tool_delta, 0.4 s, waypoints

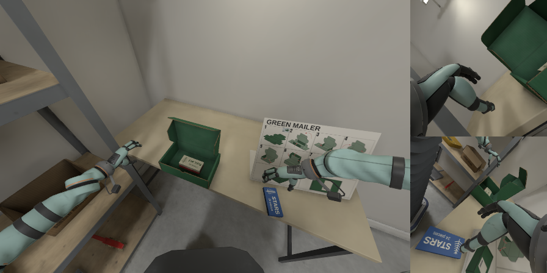R 271 485 235, -4 100 -2, -92 -3 39, 76, tips 13 -5 105, 18 83 106, 3 83 105. L -295 473 369, 27 71 65, -27 70 -65, 60, tips 13 -3 104, 18 -76 105, 3 -76 106. Base. Head -3 39. Camera 614, 0 71 71, 100 0 0

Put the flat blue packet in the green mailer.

R509472544504497471499i500500500m500500500 L500501500499500500501t500500500i500500500m500500500 B500500500 E502500
